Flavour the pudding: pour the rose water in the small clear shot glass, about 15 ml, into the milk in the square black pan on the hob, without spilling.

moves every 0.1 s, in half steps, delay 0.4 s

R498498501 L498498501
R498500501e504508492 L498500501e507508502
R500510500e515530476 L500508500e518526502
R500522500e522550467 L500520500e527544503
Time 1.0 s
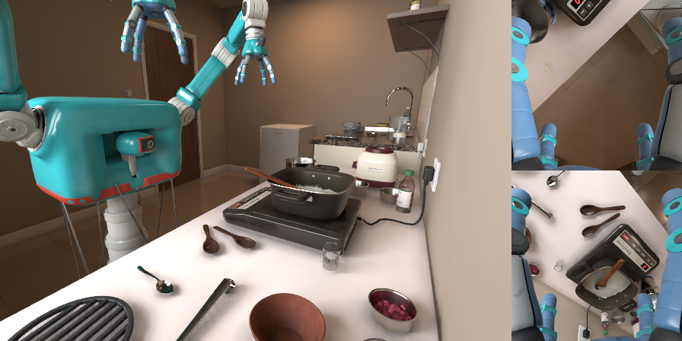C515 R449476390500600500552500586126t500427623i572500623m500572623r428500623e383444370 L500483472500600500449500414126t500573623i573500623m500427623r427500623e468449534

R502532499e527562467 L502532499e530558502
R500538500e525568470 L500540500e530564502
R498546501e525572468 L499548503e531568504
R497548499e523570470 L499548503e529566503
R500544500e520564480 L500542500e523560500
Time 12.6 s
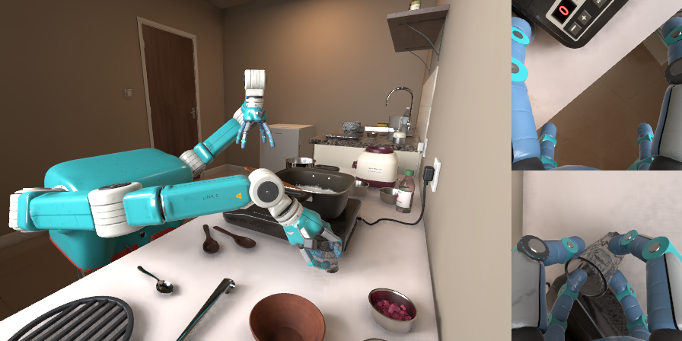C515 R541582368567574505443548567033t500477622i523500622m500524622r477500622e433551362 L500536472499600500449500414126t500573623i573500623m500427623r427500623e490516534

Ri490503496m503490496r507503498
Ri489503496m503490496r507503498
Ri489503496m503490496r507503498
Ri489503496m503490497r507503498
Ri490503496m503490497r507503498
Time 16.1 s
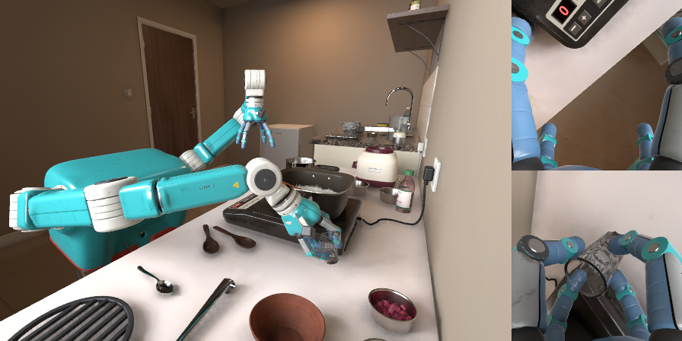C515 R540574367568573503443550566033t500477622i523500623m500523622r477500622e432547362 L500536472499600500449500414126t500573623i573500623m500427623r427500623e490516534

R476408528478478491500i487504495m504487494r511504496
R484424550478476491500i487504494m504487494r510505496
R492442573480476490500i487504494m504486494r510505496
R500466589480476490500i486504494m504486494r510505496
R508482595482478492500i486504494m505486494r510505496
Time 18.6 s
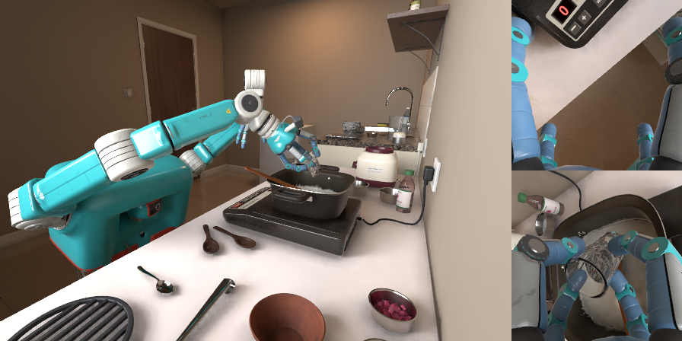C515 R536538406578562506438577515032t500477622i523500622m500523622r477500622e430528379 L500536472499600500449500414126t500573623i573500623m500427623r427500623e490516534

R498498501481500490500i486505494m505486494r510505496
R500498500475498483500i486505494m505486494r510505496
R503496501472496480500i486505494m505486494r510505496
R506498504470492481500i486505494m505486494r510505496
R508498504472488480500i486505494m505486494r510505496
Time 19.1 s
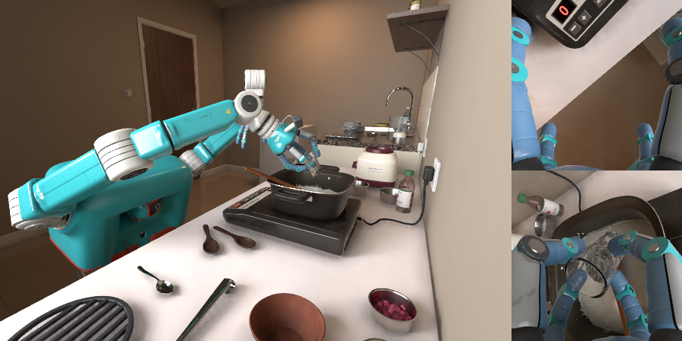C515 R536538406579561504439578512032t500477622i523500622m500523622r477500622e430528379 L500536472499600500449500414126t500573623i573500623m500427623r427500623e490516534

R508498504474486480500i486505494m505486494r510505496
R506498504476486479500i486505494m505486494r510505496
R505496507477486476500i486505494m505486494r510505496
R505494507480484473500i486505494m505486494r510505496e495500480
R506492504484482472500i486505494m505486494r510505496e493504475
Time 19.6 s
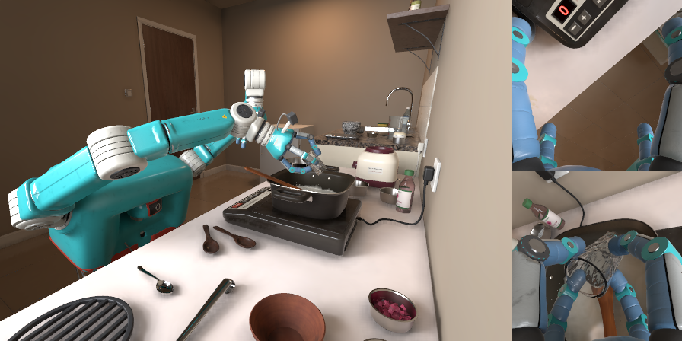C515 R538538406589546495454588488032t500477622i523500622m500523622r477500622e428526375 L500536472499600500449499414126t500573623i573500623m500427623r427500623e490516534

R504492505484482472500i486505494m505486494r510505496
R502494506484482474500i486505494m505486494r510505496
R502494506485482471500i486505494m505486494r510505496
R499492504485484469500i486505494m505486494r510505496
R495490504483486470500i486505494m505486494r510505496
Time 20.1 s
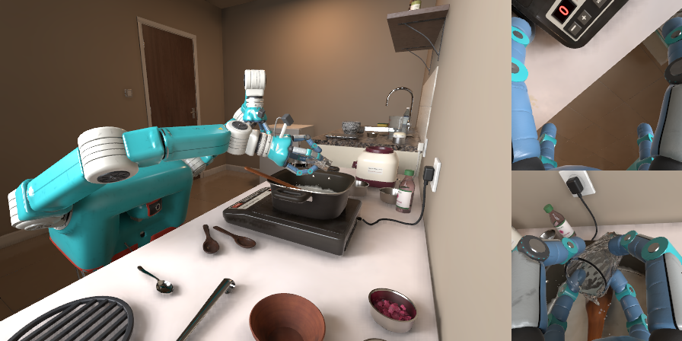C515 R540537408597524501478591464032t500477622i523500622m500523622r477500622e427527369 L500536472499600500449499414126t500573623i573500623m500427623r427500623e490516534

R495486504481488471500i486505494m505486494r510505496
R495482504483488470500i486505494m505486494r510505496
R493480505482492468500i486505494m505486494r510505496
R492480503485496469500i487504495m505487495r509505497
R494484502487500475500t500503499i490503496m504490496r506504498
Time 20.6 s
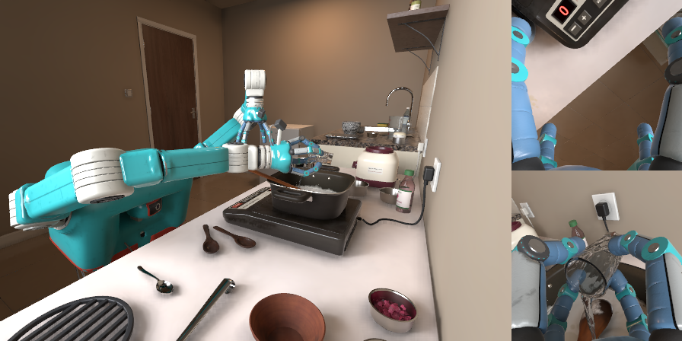C515 R541535409599499515508586450032t500477622i523500622m500523622r477500622e428536361 L500536472499600500449500414126t500573623i573500623m500427623r427500623e490516534

R496488501491502482500i490503496m504490496r506504498
R496492501i490503496m504490496r506504498
R496494501499500496500i490503496m504490496r507504498
Ri490503496m504490496r507504498
Ri490503496m504490496r507504498
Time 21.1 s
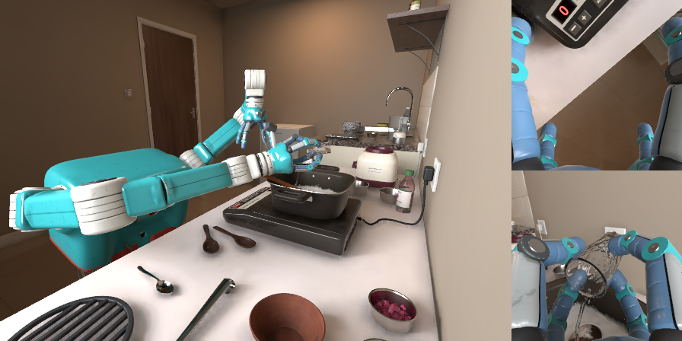C515 R540531410595476522532572439032t500477622i523500622m500523622r477500622e430548357 L500536472499600500449499414126t500573623i573500623m500427623r427500623e490516534

Ri490503496m504490496r507504498
Ri490503496m504490496r507504497
Ri490503496m504490496r507504497
Ri490503496m504490496r507504497
Ri490503496m504490496r507504498
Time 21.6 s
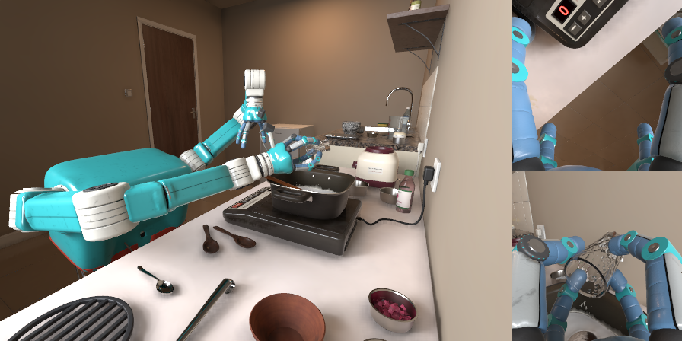C515 R539530410594473522535569437033t500477622i523500622m500523622r477500622e430550357 L500536472499600500449500414126t500573623i573500623m500427623r427500623e490516534

Ri490503496m504490496r507504498
R500498500501500502500i490503496m504490496r507504498
R500502500506500511500i490503496m504490496r507504498
R500504500510502517500i490503496m504490496r507504498
R502506499513506525500t500504498i490503496m504490496r507504497
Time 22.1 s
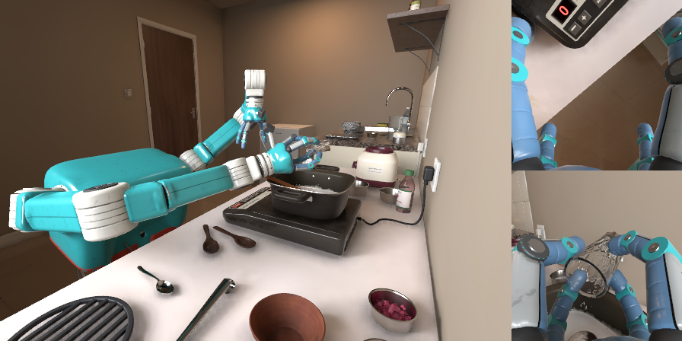C515 R539530410594473522535569437033t500477622i523500622m500523622r477500622e430550357 L500536472499600500449500414126t500573623i573500623m500427623r427500623e490516534

R504510499517508530500i489503496m504489496r508504497
R502504499519510529500t500505498i488504495m504488495r509504497
R501500497519512529500t500506497i487504494m504486494r510504496
R500498500518512532500t500507498i486504494m504486494r511504496
R497498499518514532500i486504494m504485494r511504496
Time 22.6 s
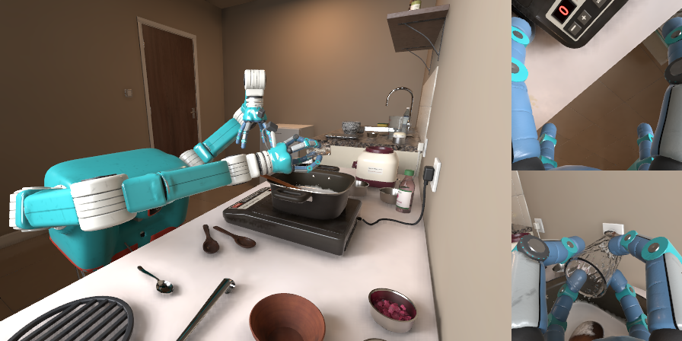C515 R540532410597483519525577442033t500477622i523500622m500523622r477500622e429544358 L500536472499600500449500414126t500573623i573500623m500427623r427500623e490516534

R497496497517514530500i486504494m504486494r511504496
R495498493517514530500i486504494m504486494r511505496
R492498488519516529500i486504494m504487494r511505496
R488498483520516527500i486504494m504487494r511505496
R485496476524512525500i486504494m505487494r510505496
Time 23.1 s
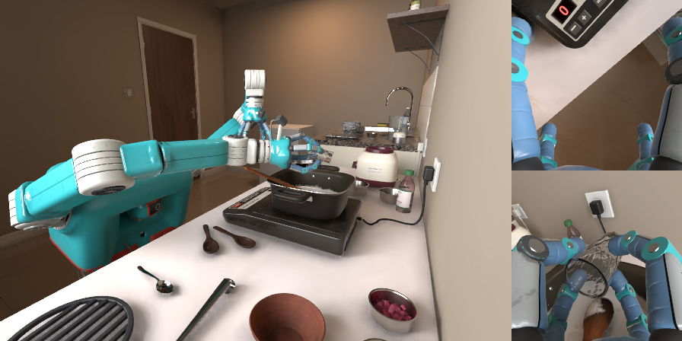C515 R541534409599509507495589456032t500478622i523500622m500523622r477500622e427530365 L500536472499600500449500414126t500573623i573500623m500427623r427500623e490516534

R483494470529510522500i486504494m505487494r510505496
R482492462532510518500i486504494m505487494r510505496
R483492457531510516500i486505494m505486494r510505496
R483490453533512514500i486505494m505486494r510505496
R484492455534512511500i486505494m505487494r510505496
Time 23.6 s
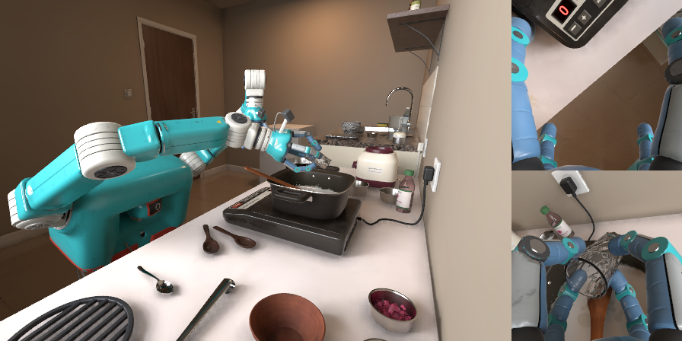C515 R539535404594534498467591475032t500478622i522500622m500523622r477500622e425524370 L500536472499600500449500414126t500573623i573500623m500427623r427500623e490516534

R486494454534510511500i486505494m505487494r510505496
R488498455532510512500i486505494m505487494r510505496
R488502455534510511500i486505494m505487494r510505496
R490508453534508511500i486505494m505487494r510505496
R491514446533510514500i486505494m505486494r510505496
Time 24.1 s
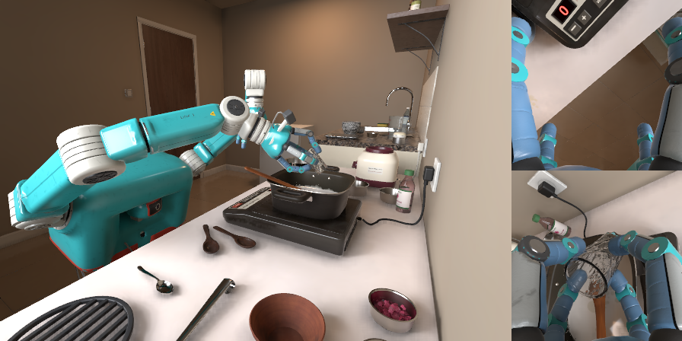C515 R534534392588547502453588508032t500478622i523500622m500523622r477500622e423525363 L500536472499600500449499414126t500573623i573500623m500427623r427500623e490516534

R492528443531512516500i486505494m505486494r510505496
R492546443524518519500i486505494m505487494r510505496
R496564446518522521500i486505494m505487494r510505496e502518489
R500574460513522525500i487505494m505487494r510505496
R505578473508522527500i487505494m505487494r510505496
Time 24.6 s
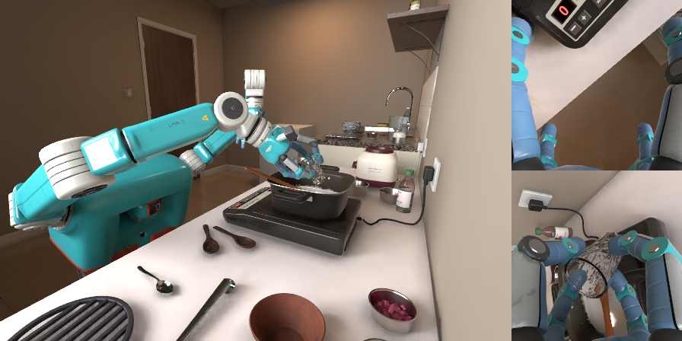C515 R532537379582556510445574538032t500478622i523500622m500523622r477500622e422530355 L500536472499600500449500414126t500573623i573500623m500427623r427500623e490516534

R508586487506520530500i486505494m505486494r510505496
R508588493504516530500i486505494m505486494r510505496
R508586499503510527500i487505494m505487494r510505496
R508576504503506520500i487505494m505487494r510505496
R506560504500502513500i487505494m505487494r510505496
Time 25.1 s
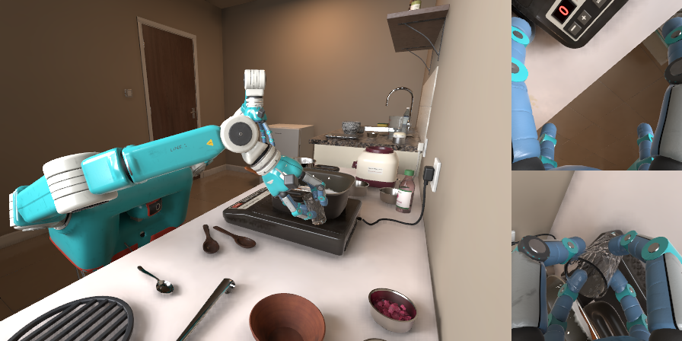C515 R531555367571571506441554560032t500478622i523500622m500523622r477500622e424536354 L500536472499600500449500414126t500573623i573500623m500427623r427500623e490516534

R505544502500500506500i486505494m505486494r510505496
R503528501i486505494m505487495r510505496
R500514500i487505494m505487495r510505496
R498504501498500501500i487505494m505487495r510505496
Ri486505494m505486494r510505496
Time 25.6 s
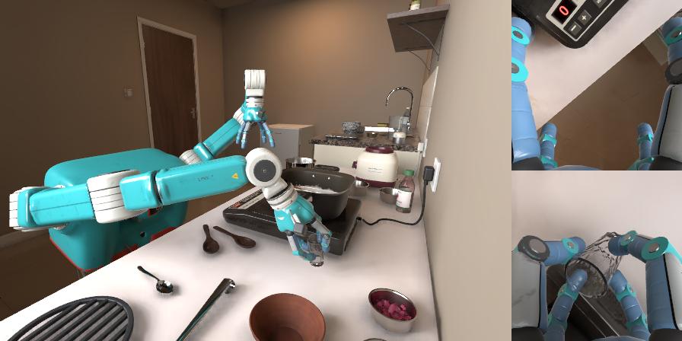C515 R533578366554584503437538567032t500478622i523500622m500523622r477500622e433546365 L501536472499600500449500414126t500573623i573500623m500427623r427500623e490516534

Ri486505494m505486494r510505496
Ri487505495m505486494r510505496
Rt500504498i491503497m503491497r507503498
Rt500501500i498501500m501498500r502501500
Rt500499500i501500500m500501500r499500500
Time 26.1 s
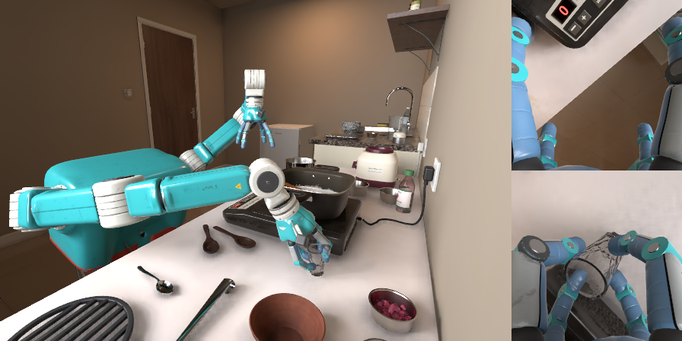C515 R534582366553585503436538567032t500478622i522500622m500523622r477500622e434548365 L500536472499600500449500414126t500573623i573500623m500427623r427500623e490516534

Rt500498500i502500500m500502500r498500500
Rt500497500i503500500m500503500r497500500
Rt500494500i505500500m500506500r495500500
Rt500491500i509500500m500509500r491500500
hold
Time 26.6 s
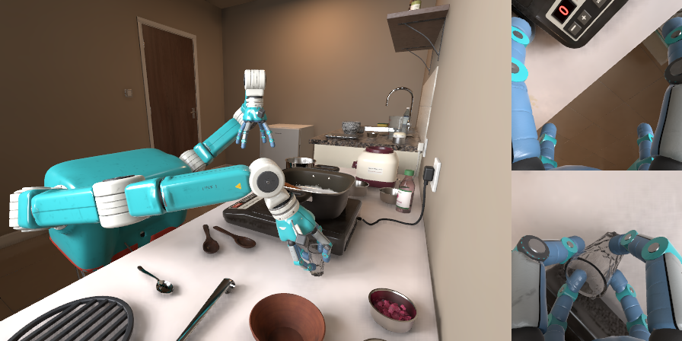C515 R533582366553585503436538567034t500477623i524500623m500524623r476500623e434548365 L500536472499600500449500414126t500573623i573500623m500427623r427500623e490516534

Ri506500500
Rm500503501r497500501
R498494501t500497501i504500501m500504501r496500501
R492482501
R483466500t500495500i505500500m500504500r496500500e490474483
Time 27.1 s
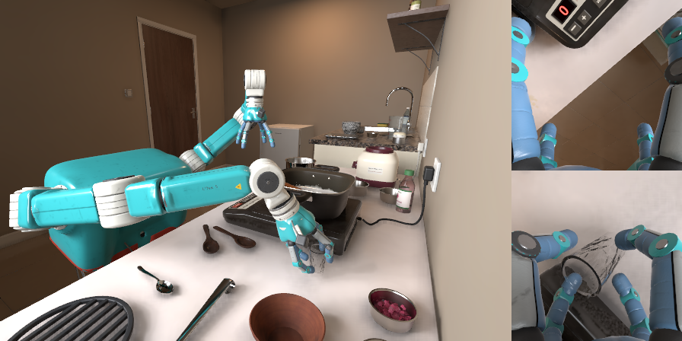C515 R533583366553585503436538567051t500468623i531500623m500532622r469500622e434548365 L500536472499600500449500414126t500573623i573500623m500427623r427500623e490516534

R473448497
R465434498t500495500i505500500m500505500r495500500
R454426495
R443424495t500496500i505500500m500505500r495500500
R435428491i503500500
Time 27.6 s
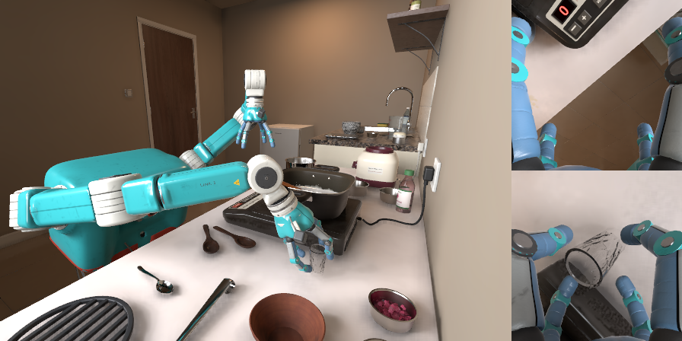C515 R532579366553585503436538567060t500464623i536500623m500537623r464500623e432546363 L500536472499600500449500414126t500573623i573500623m500427623r427500623e490516534

R428434488t500496500i504500500m500504500r495500500e442458451
R421440486i503500500m500503500e435460449
R416448485t500496500i505500500m500505500r495500500e431468450
R414456484t500497500r497500500e432476452
R417464483t500495500i505500500m500505500r496500500e434482458
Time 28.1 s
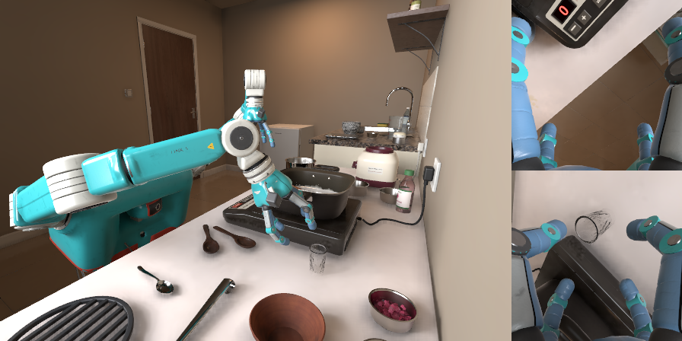C515 R519561364553585502436538567071t500458623i542500623m500542623r458500623e422535352 L500536472499600500449499414126t500573623i573500623m500427623r427500623e490516534

R433472486
R454482491
R478490497t500499500
R492494501
R498496501
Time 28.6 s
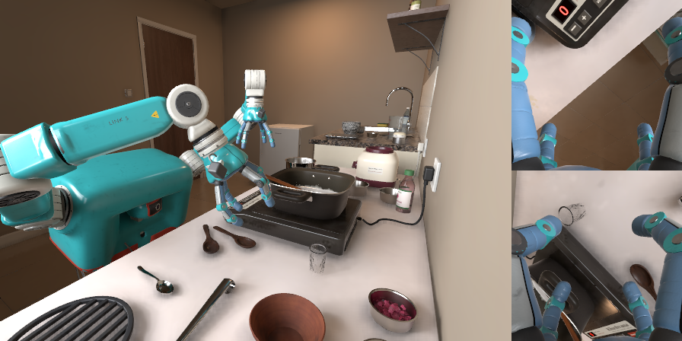C515 R497548360553585502436538567081t500453623i547500623m500547623r453500623e403526339 L500536472499600500449499414126t500573623i573500623m500427623r427500623e490517534

hold
hold
hold
hold
hold
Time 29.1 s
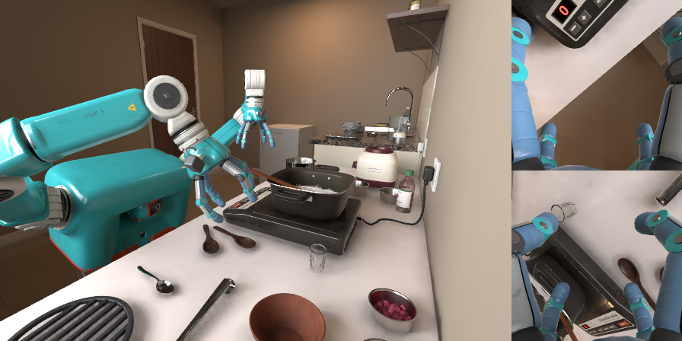C515 R491546358553585503436537567086t500450623i549500623m500549623r451500623e398525336 L500536472499600500449500414126t500573623i573500623m500427623r427500623e490517534

hold
hold
hold
hold
hold
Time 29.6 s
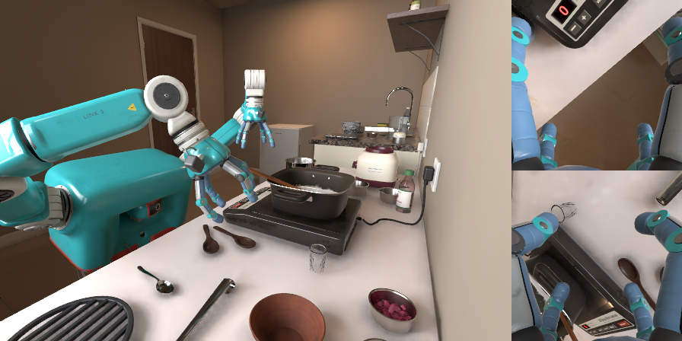C515 R491546358553585503436537567086t500450623i549500623m500549623r451500623e398525336 L500536472499600500449500414126t500573623i573500623m500427623r427500623e490517534

hold
hold
hold
hold
hold
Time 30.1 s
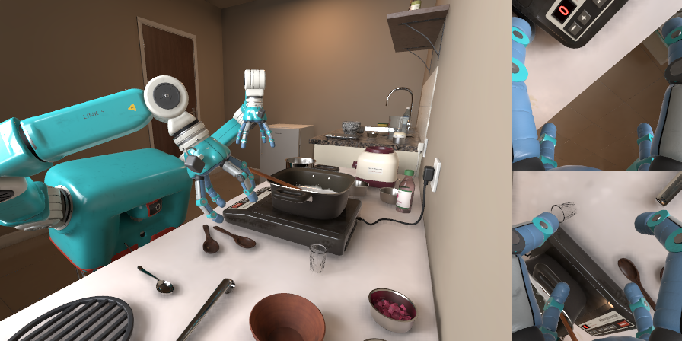C515 R491546358553585503436537567086t500450623i549500623m500549623r451500623e398525336 L500536472499600500449500414126t500573623i573500623m500427623r427500623e490517534

hold
hold
hold
hold
hold
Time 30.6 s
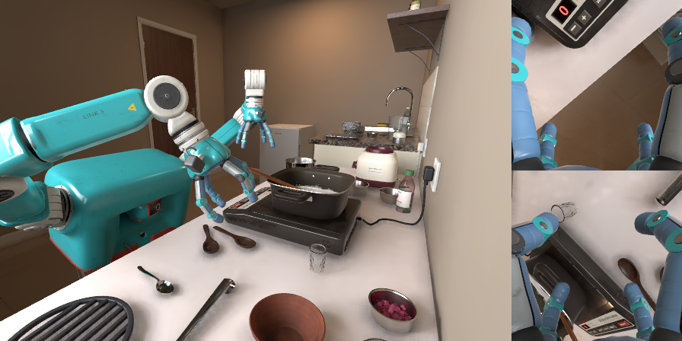C515 R491546358553585503436537567086t500450623i549500623m500549623r451500623e398525336 L500536472499600500449500414126t500573623i573500623m500427623r427500623e490517534

done
